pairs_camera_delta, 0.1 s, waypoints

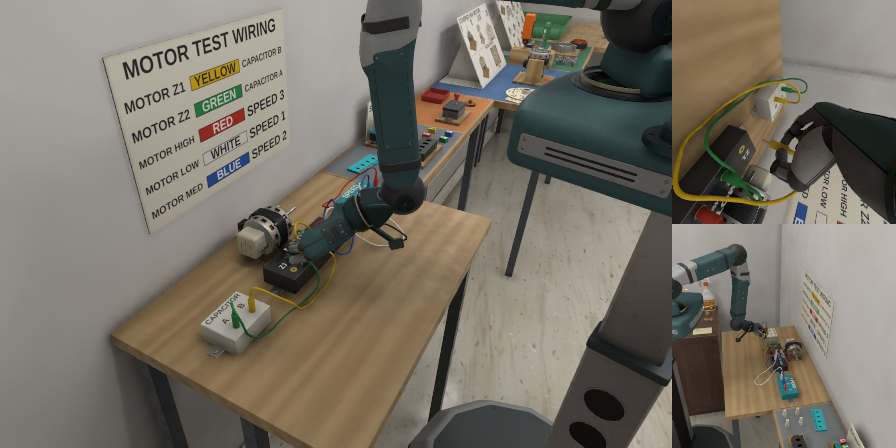R -76 49 902, -57 19 80, -67 45 -59, 0, tips 18 36 106, 19 57 108, 6 45 63. Camera 1492, 0 -83 -56

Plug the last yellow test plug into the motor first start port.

position x=-12 y=-3 z=+25 rotation rx=+8.0 ry=-2.7 rz=-0.9 grip=-1 thumb thumb_x=+1 thumb_y=+6 thumb_z=-3 index index_x=+1 index_y=-7 index_z=-4 middle middle_x=+0 middle_y=-1 middle_z=+1
